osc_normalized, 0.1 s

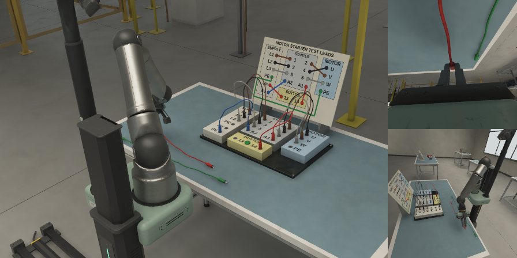R 373 461 915, -3 62 -79, -100 -4 0, 12. Base. Camera -710 -1002 1888, 60 63 -49, 70 -71 -7

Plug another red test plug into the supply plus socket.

[0.039, -0.087, 0.094, -0.110, -0.008, 0.017, 1.00, 0.000, 0.000, 0.000]
